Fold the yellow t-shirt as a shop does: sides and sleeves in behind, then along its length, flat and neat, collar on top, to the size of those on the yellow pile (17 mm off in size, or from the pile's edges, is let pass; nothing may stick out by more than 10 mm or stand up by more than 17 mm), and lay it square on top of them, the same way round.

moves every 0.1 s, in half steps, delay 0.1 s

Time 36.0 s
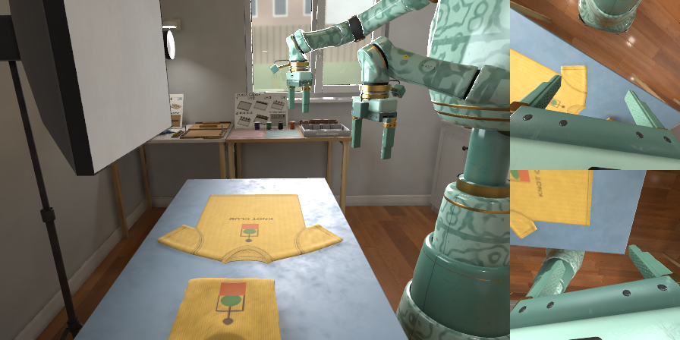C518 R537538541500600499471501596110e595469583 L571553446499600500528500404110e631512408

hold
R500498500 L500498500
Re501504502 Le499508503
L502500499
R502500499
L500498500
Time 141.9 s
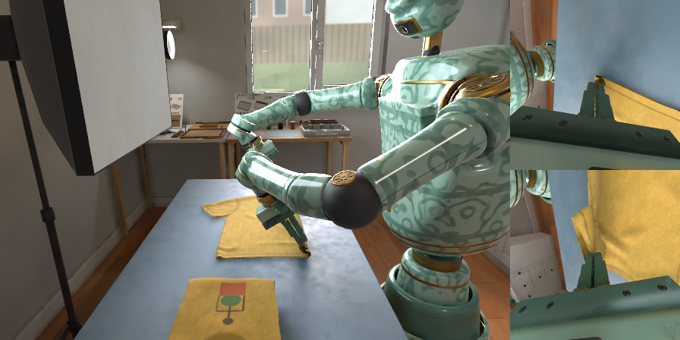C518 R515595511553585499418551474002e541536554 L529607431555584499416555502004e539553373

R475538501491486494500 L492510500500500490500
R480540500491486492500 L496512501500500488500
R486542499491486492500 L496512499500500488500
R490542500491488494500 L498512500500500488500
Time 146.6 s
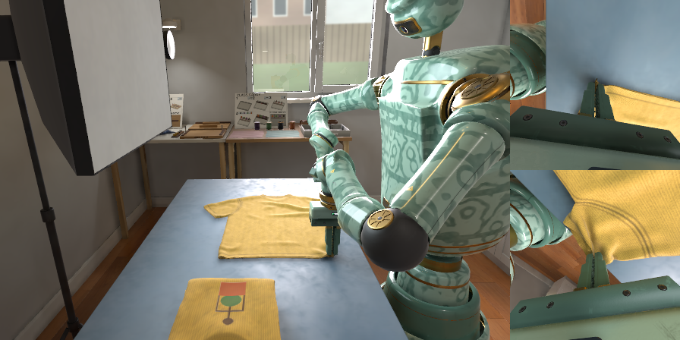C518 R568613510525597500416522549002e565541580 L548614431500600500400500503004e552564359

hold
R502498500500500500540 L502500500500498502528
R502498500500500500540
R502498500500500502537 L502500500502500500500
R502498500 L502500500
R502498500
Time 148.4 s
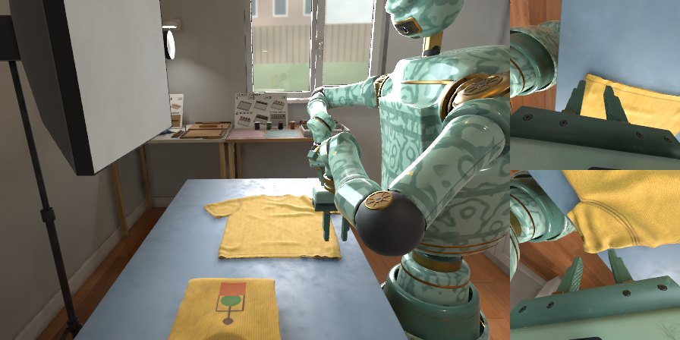C518 R562598512518598500410517541044e566531582 L548601428500600500400500502032e548554356

R423490510499476508500 L448488494
R409496509499472506500 L438496494
R409496509497472506500 L436496494
R409496509497470507500 L438496494
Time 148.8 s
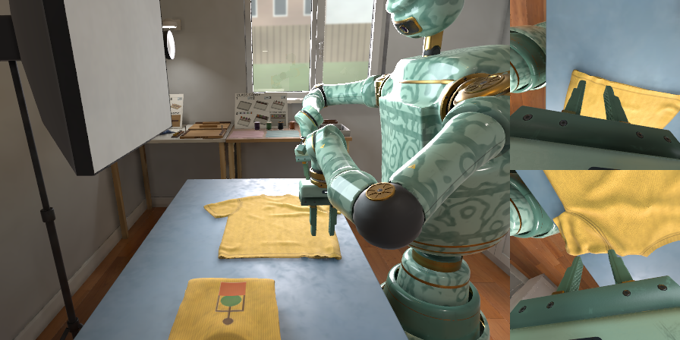C518 R545596514514599501404513524044e563530580 L537599427500600500400500502032e547552356

R409498509499470508500 L438494494
R409498509499470508500 L438494494e494504509
R409496509499472508500 L438496492
R409496509499472508500 L438496492
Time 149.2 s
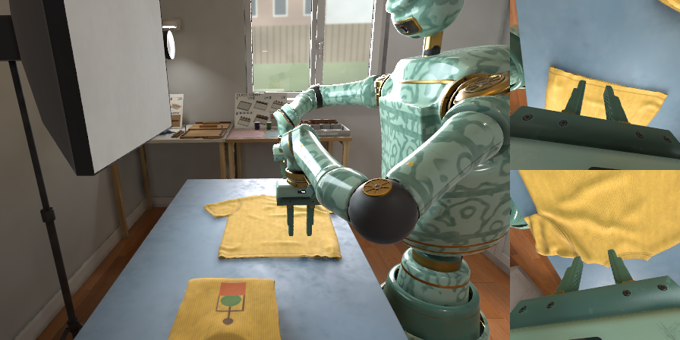C518 R526595516509600501400509502044e558531576 L523598426500600500400500502032e546552358

R411496509499470508500 L438494494
R411498509497470507500 L438494494
R409498509497470507500 L438496494
R411498509499472508500 L440496495
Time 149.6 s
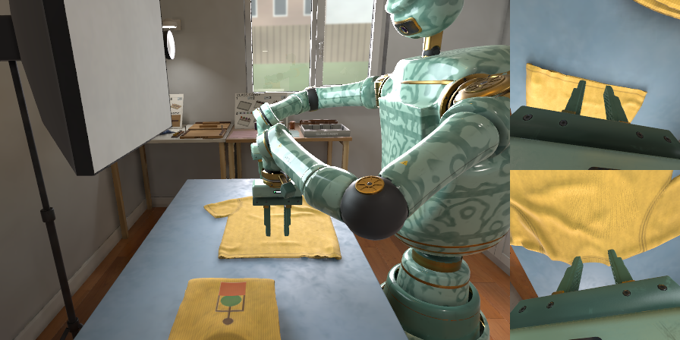C518 R506594518505600501402505480044e552533570 L510597424500600500400500502032e543551362

R415496508499474508500 L442496495
R446498504499482506500 L464496497502500502500
hold
L502498498
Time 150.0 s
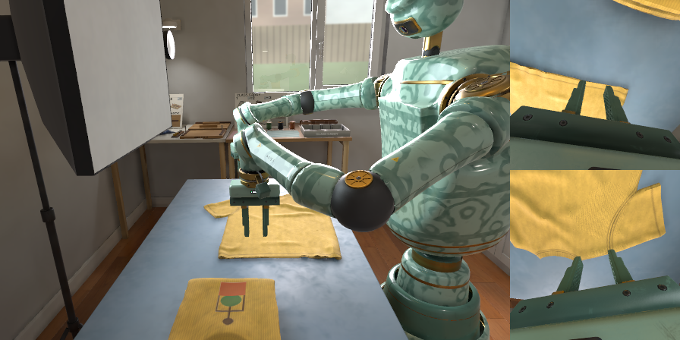C518 R492594519501600500406501465044e548534565 L500597424500600500400500502032e541551365

R502498500
hold
hold
B501500500
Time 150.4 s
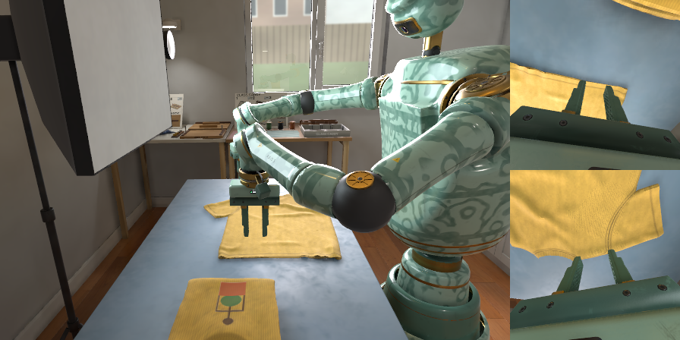C518 R492594519500600500406500465044e548534565 L500597423499600500400499502032e541551364

B505500500
B511499500
B515498500
B518497500
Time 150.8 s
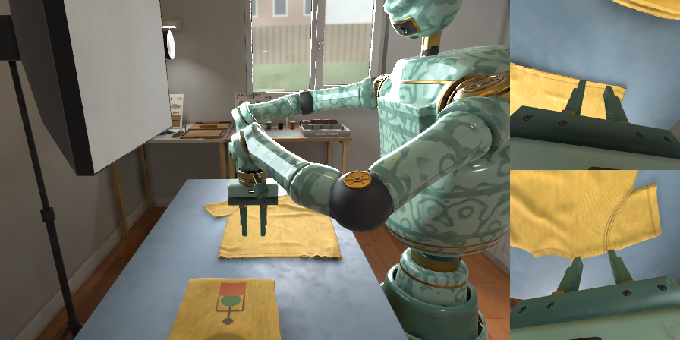C518 R489594520500600500406500465044e544534566 L497597424499600500400499502032e537551365

B517497500
B515498500
B512499500
hold
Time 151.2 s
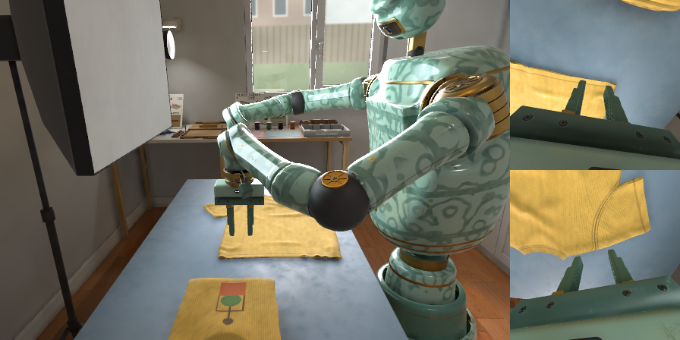C518 R482594521500600500406500465044e538534567 L490597425499600500400499502032e531551366

hold
hold
hold
hold
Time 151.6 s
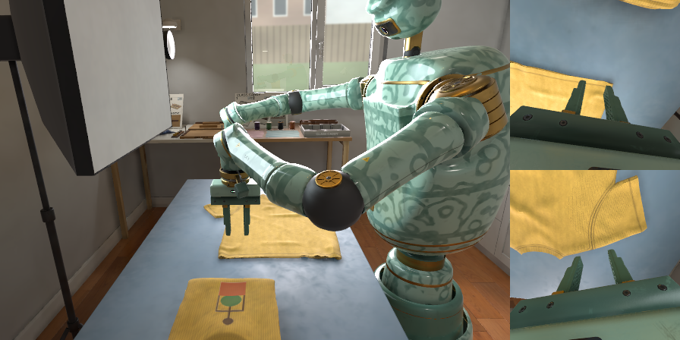C518 R482594521500600500406500465044e537534567 L489597425499600500400499502032e531551366

hold
hold
R500500498 L500500500
R485510491500496500500 L493508507
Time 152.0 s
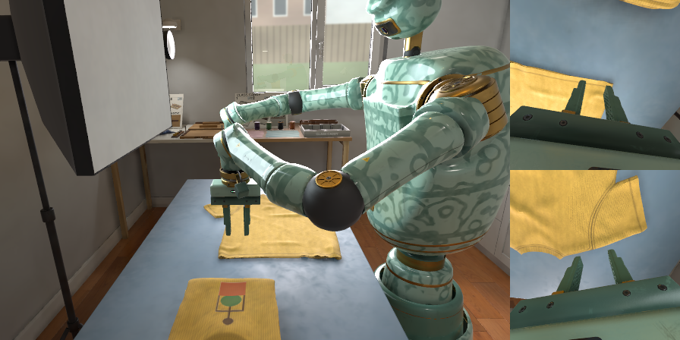C518 R481594521500600500406500465044e537534567 L489597425499600500400499502032e531551366

R473520483500492500500 L486518512
R468526478500492500500 L481522515
R466526475500492500500 L481522515
R466524477500492502500 L483520515500500500500
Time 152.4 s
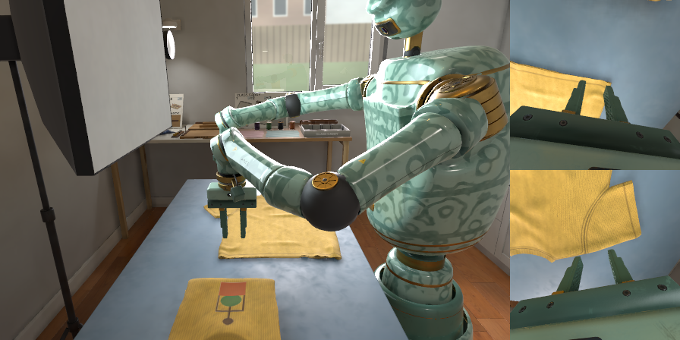C518 R476598517501600500408501460044e533537559 L486600428500600500400500502032e529553371

R465524479500492502500 L483520515
R466524477500492502500 L483520515
R466524477502492502500 L481522515
R466524477502492500500 L481522515
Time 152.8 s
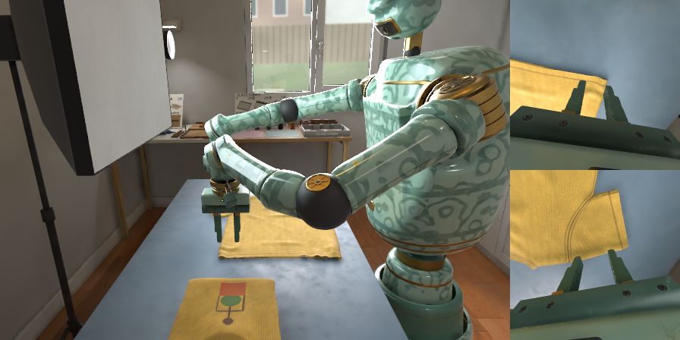C518 R468604512500600500411500455044e529541549 L482605431500600500400500502032e528555376

R469524480500492500500 L483520513500500500500
R480514486500494502500 L490512508
hold
hold
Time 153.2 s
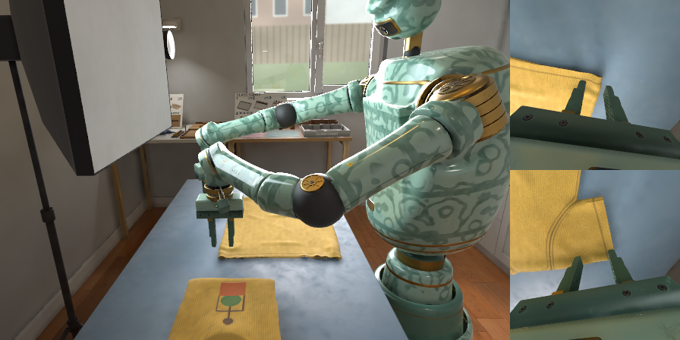C518 R462608509500600500413500450044e526543541 L479609433500600500400500502032e528556380

L502498500
hold
hold
L502498500
hold
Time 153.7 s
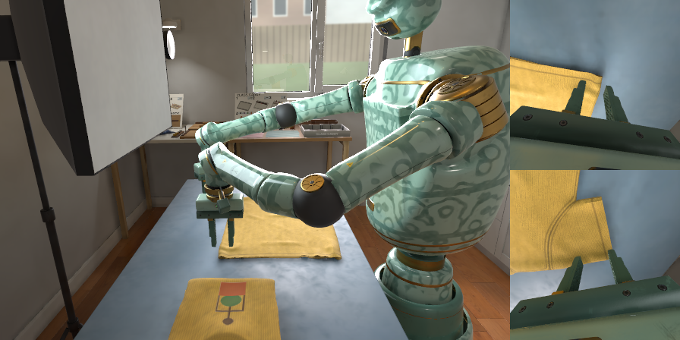C518 R462608509500600500413500451044e526543542 L479609433500600500400500502032e528556380

L502498500
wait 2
R498508500 L504506501
R496514501500498500500 L506516501
R494518501 L508520501
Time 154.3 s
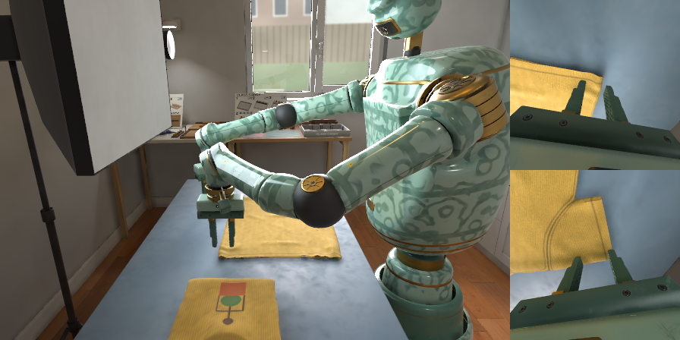C518 R462610509500600500413500450044e526543541 L480610433500600500400500502032e528557380

R494516501500498500500 L506518501
R496514501500498500500 L504514499
R498512500 L502512500
R500510500 L502510500
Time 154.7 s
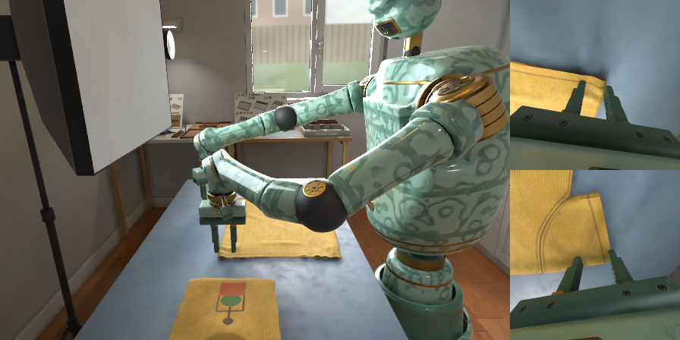C518 R461613509500600500414500449044e526545538 L480614433500600500400500502032e529559380

R500510498 L502508500
R502510500 L500508498
R502510500 L500508498
R502510502 L502508500
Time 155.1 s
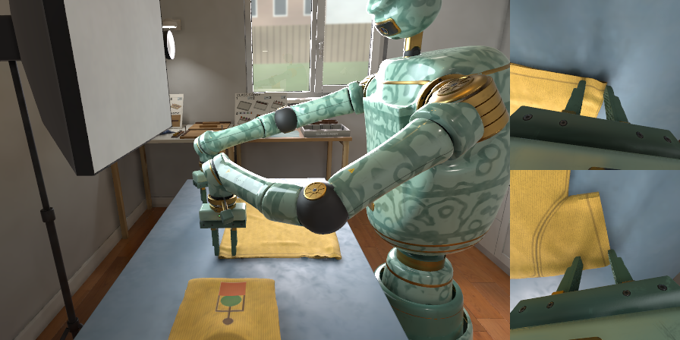C518 R461615509500600500414500449044e526546537 L480616433500600500400500502032e530560380

R500510500 L502506500
R502510500 L500504500
R502510500
hold
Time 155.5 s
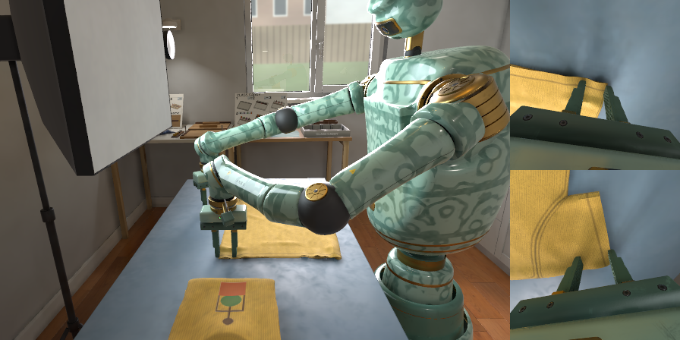C518 R461615509499600500414499449044e526546537 L481617433500600500400500502032e530560381

hold
R502510500500500498490 L500502500498500500494
R502510500500500498490
L500502500500500500500
hold
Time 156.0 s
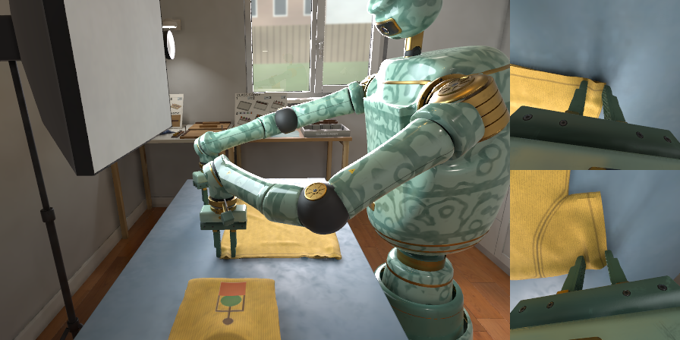C518 R461615509500600500414500449035e526546537 L481617433500600500400500502026e530560381

R502510502500500498492 L498502500500500500495
hold
hold
hold
R502510502502500500490 L500502500500500500495
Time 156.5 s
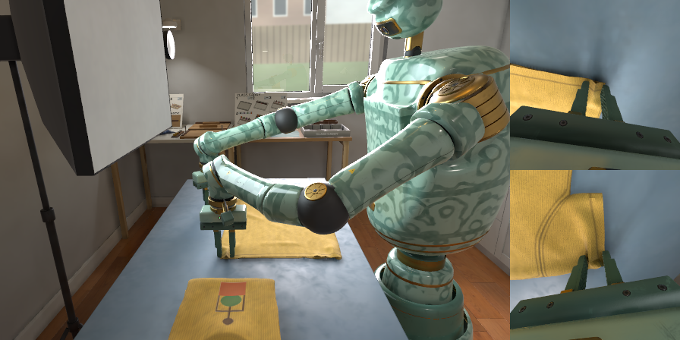C518 R460615509500600499414500449027e526546536 L481617433500600500400500502021e530560381

R502510502502500500490
R504510503500500498503
hold
R502510502500500498490 L498502500500500500496
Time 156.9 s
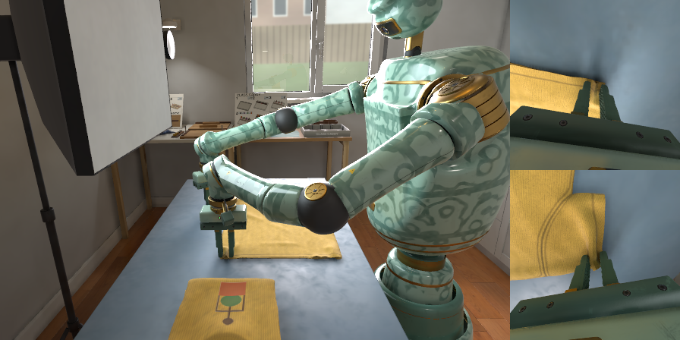C518 R461615509500600500414500449020e526546537 L481617433500600500400500503017e530560381

R502510502500500500490
hold
hold
R502510502502502498495 L500502500500500500494
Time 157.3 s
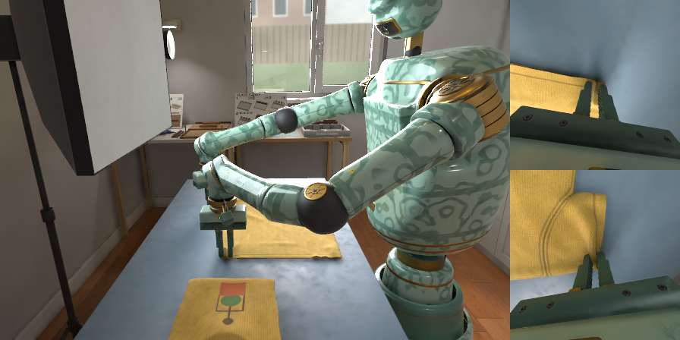C518 R460615509499600499414499449011e526546537 L480617433500600500400500503013e530560381

R502510502502502498495 L500502500500500500494
L500502500500500500495
hold
hold
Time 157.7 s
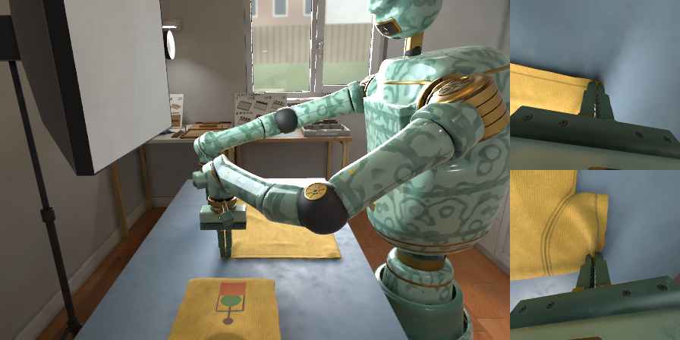C518 R460615509500600500414500449005e526546536 L480617433500600500400500503002e530560381

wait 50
L500500502500500500518
L500496502500500500534
L500494500
L498492500
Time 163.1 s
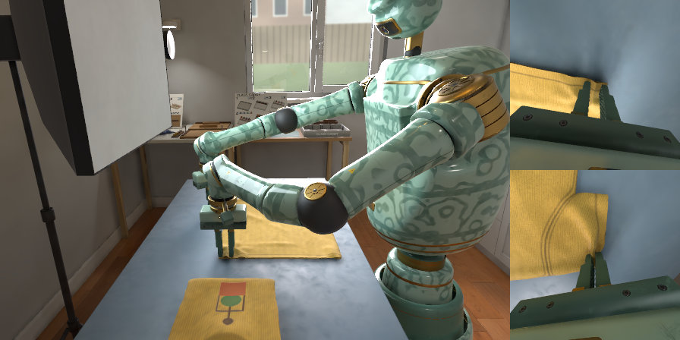C518 R460615509500600500414500449005e526546536 L481616434500600500400500503036e530560381

L498492500
L500492502
L500494500
L500494500
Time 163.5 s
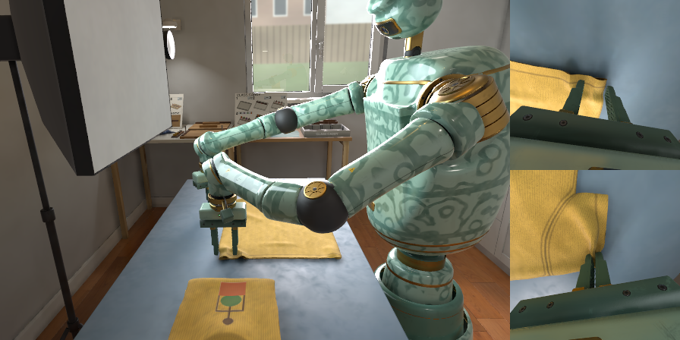C518 R460615509500600500414500449005e526546536 L481614434500600500400500503036e529559381

hold
hold
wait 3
L498500502
hold
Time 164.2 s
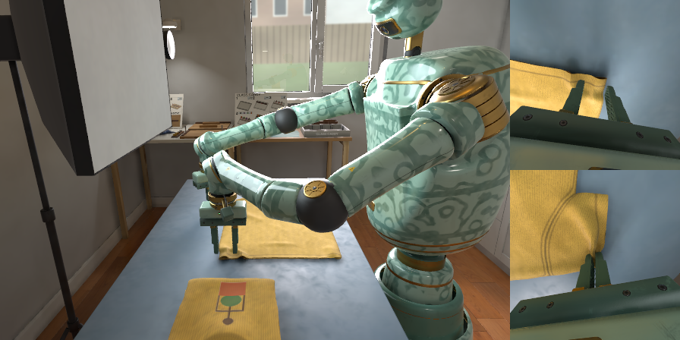C518 R460615509500600500414500449005e526546536 L480614433500600500400500503036e529559381

hold
hold
L505506497
L507512493
L505514495
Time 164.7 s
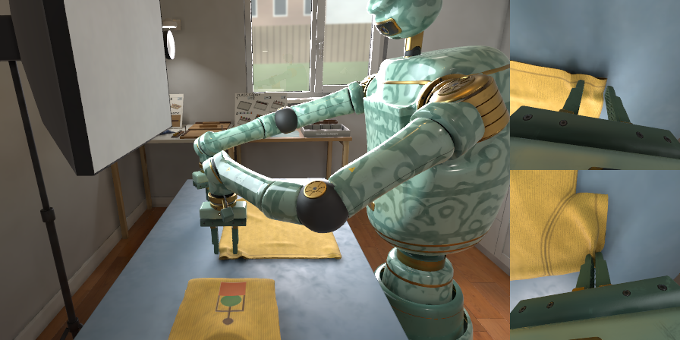C518 R460615509500600500414500449005e526546536 L481615433500600500400500503036e529559380

L502512500
L502512502
L500512500
L500510500
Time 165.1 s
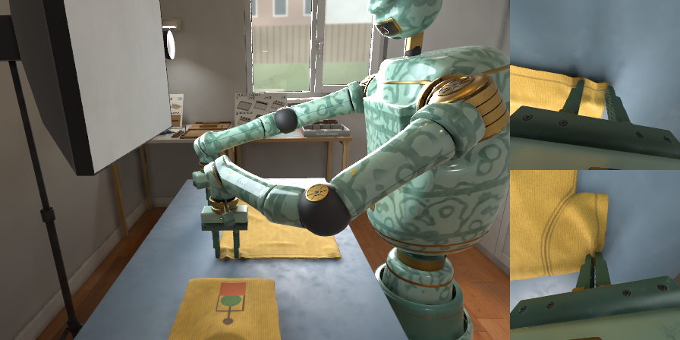C518 R461615509500600500414500449005e526546536 L481617433500600500400500503037e530560380

hold
hold
L500510500500500500490
L500510500500500500490
hold
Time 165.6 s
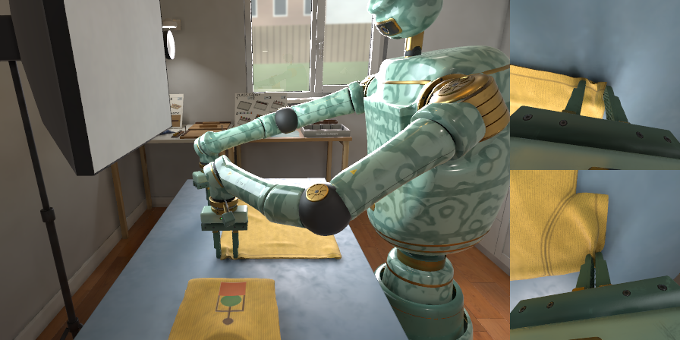C518 R461615509500600500414500449005e526546536 L481617433501600500400501503027e530560380

hold
L500510500500500502493
hold
hold
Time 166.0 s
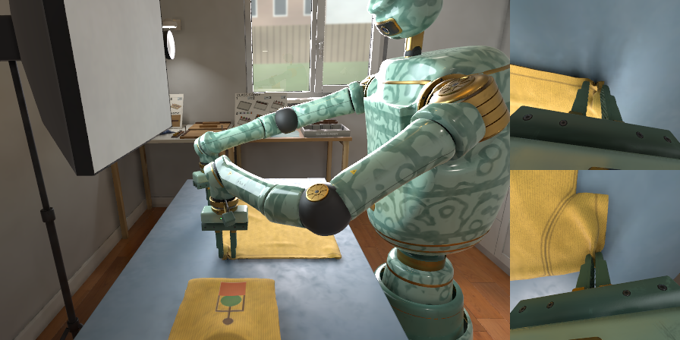C518 R461615509500600500414500449005e526546536 L481617433500600500400500503020e530561380

hold
L500510500500498500490
L500510500500498500490
hold
hold
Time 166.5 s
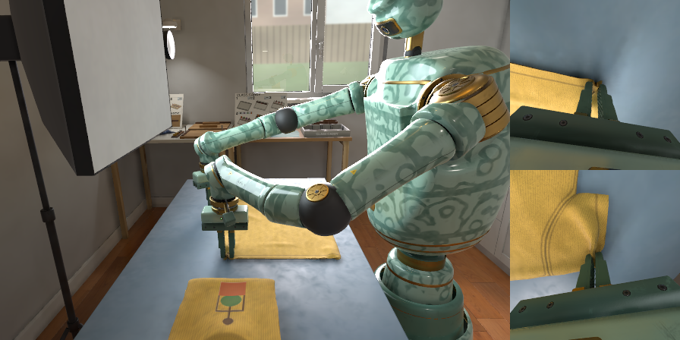C518 R461615509500600500414500449005e526546536 L482617433500600500400500502011e530561380

L498510500500500500495
L498510500500500500495
L500510500500500500495
hold
hold
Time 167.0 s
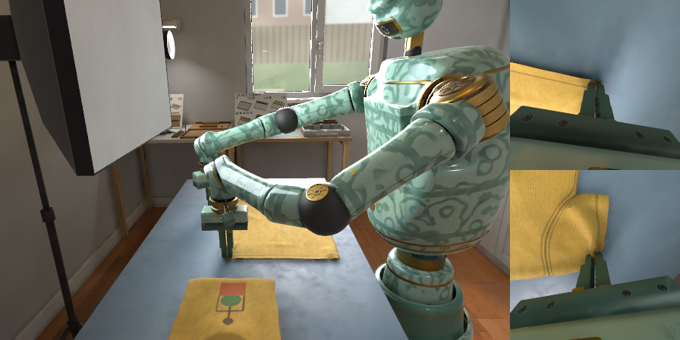C518 R461615509500600500414500449005e526546536 L481617433500600500400500503004e530561380

hold
L500510498500500500490
hold
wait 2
R502502502500500502500 L498502500
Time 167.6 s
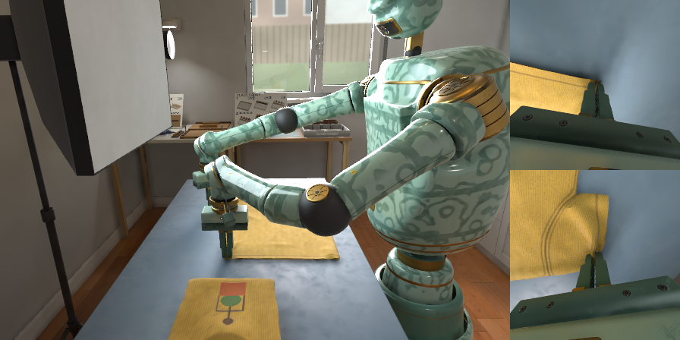C518 R461615509500600500414500449005e526546536 L481617433500600500400500503003e530561380

R500494502501498504500 L498494500
R498486502501498504500 L496488499
R498482502501500506500 L496484499500498500500
R493488503500500510500 L492488499500498502500
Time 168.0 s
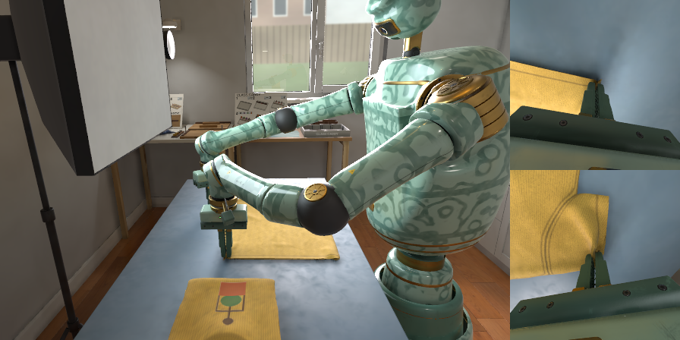C518 R460614509497600500414497449004e527545540 L481615433500600500400500503003e530559380

R489496504500500510500 L486494499499500506500
R487502502500500510500 L484500501501500506500
R487502502500500512500 L484500499501500506500
R487500502500500512500 L484500499501500506500
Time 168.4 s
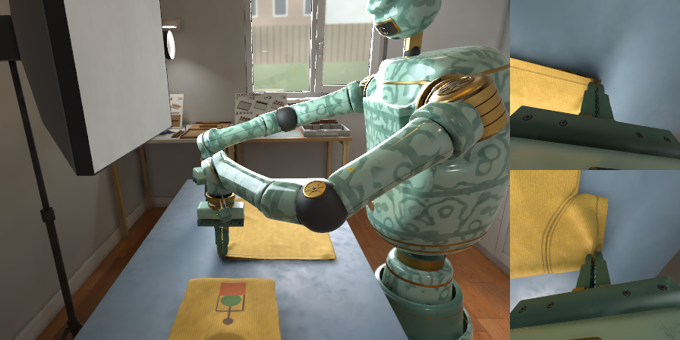C518 R458613510489599501415491449004e528546542 L478614433497600500400497502003e529559380

R487500504500500512500 L484500501500500508500
R487502502500500512500 L484500499500500508500
R487502504500500512500 L484500499501500506500
R487500504500500512500 L482500499499500506500
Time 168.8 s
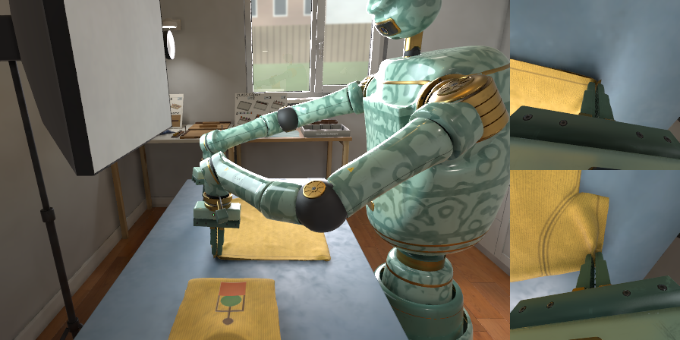C518 R455613510480598500416483449004e529546544 L474614433492600500400492502003e529559381

R487500504500500512500 L482500501499500506500
R487500504500500512500 L484500499500500508500
R487500502500500512500 L486500499
L492500499499500504500
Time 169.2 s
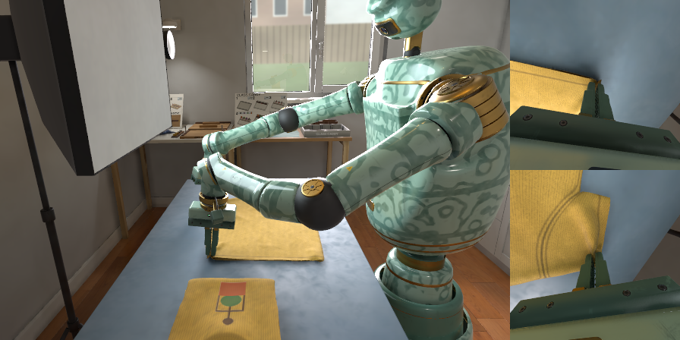C518 R452613511472596500418476449004e529547546 L470614432487599500401487502003e529559382

hold
R500500500
hold
hold
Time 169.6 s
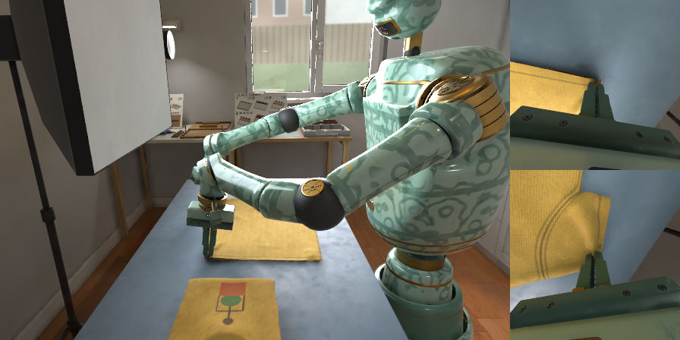C518 R451614511470595500418474449004e530547546 L469614432486599500401486502003e529559382

hold
hold
L502498500
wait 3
R502476500499508506500e501484516 L502488500501500506500
R504456501496514509500 L504478501502500511500
R510450500494516511500 L506478501502500513500
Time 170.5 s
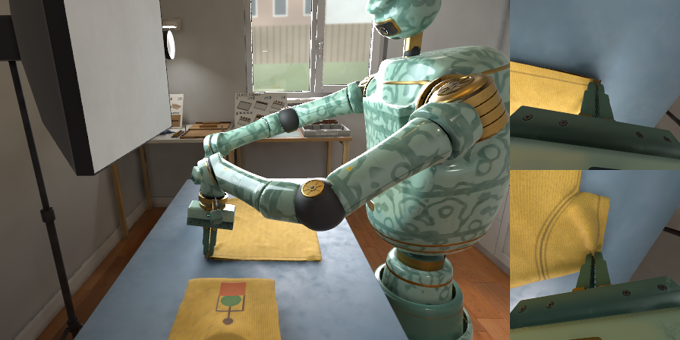C518 R451610511467595501417472452004e530545549 L469613433483599500401483502003e529559380

R516458499494516509500 L506484499502500513500
R520462500494518509500 L506488499500500512500
R525462499494518509500 L508488500500500512500
R529464497492516509500 L510486500500500512500
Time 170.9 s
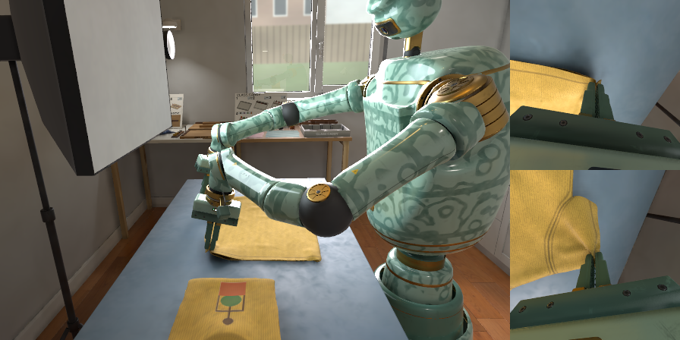C518 R454603511462592501414465463004e532543555 L471610433476597501403476502003e531559377

R533466498492516509500 L511488498500500512500
R539470499492516509500 L513490498500500512500
R541472500492516509500 L513490498500500512500
R545476500490516508500 L515490499500500512500
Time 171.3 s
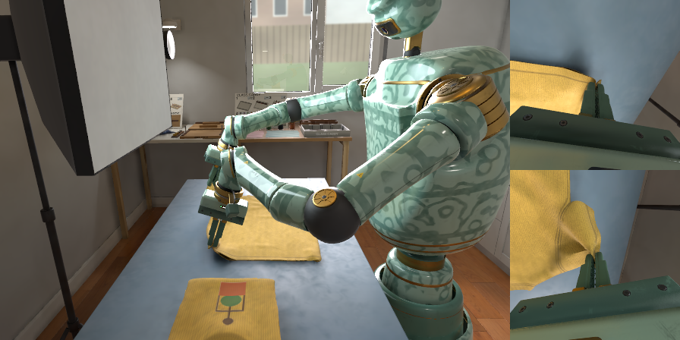C518 R462595511455589501413456477004e537540564 L473607432466594501406466502003e533561372

R547478501492516509500 L516492501500500512500
R551484500492516509500 L516494499500500512500
R551486498490516508500 L516494499500500512500
R553490498490516508500 L516494499500500512500
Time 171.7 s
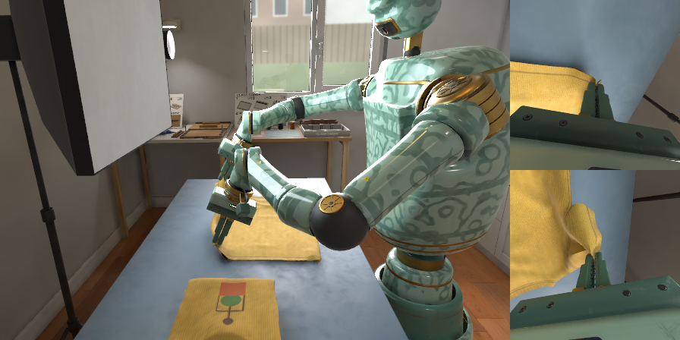C518 R471591511450586502414450489004e541540569 L476606432459591501409459502003e535562369

R553492498490516508500 L516496499499500514500
R553498498490514508500 L516498499499500514500
R553502498490514508500 L516500499500500512500
R553506500490514508500 L516502499500500512500
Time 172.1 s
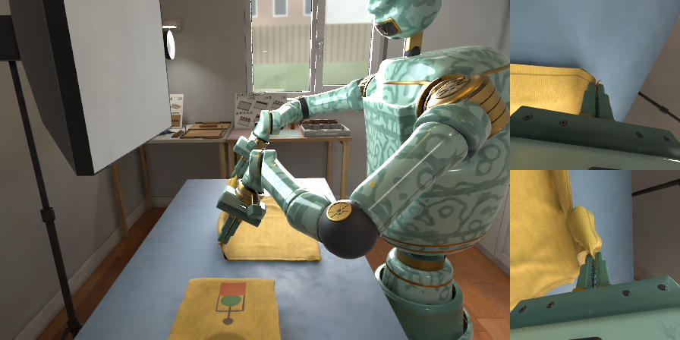C518 R484590510444583501418444504004e547541575 L480605432449586501414449502003e538564366

R553510500490514508500e521508516 L516502499502500513500
R551512500490514508500 L516502499502500513500
R549516499488514508500 L516504499500500512500
R545520498488514508500 L514504501500500512500
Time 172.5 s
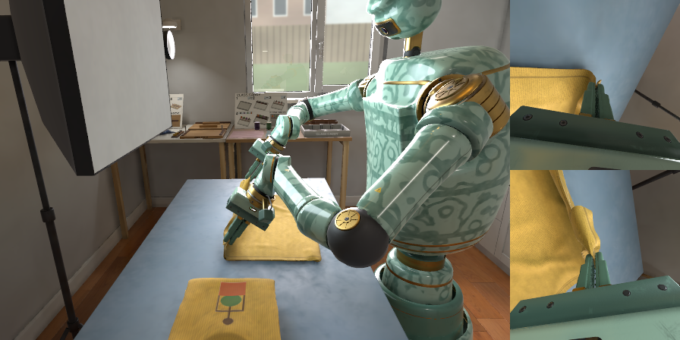C518 R495592510438579501422439517004e552544578 L483605432442581502419442502003e542566364

R543524498488514508500 L514506501500500512500
R539528497488514510500 L513508498499500514500
R537528499488514510500 L513508498499498514500
R533530500490514508500 L510508500500500512500
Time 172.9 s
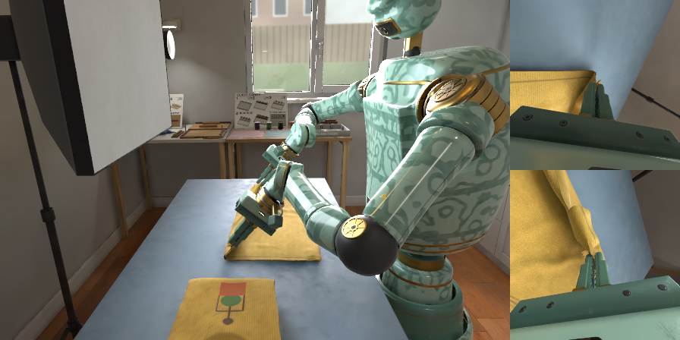C518 R502597510434575501428437529004e556548579 L486607432435576502424435502003e544568362

R528534501488514508500 L508510500500500512500
R520536500488512510500 L506512499500500512500
R518538499488512510500 L506510499500500512500
R514538501488512510500 L504510501502500513500
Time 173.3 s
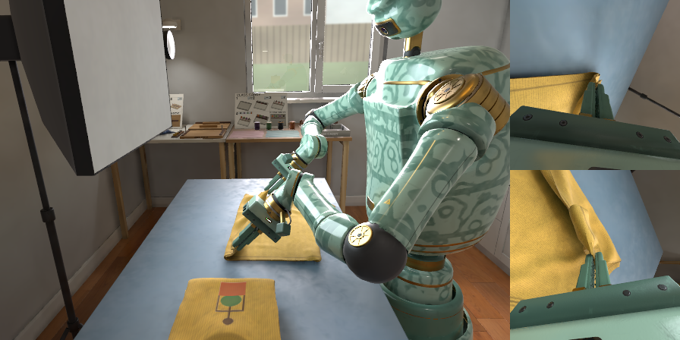C518 R508604510429571502436435541004e561555580 L487609432429570502430429501003e547571362

R508536500488512508500e511518496 L504512501502500513500
R504522499491506504500 L502506500500500508500
hold
R500500500500500500500 L500500498
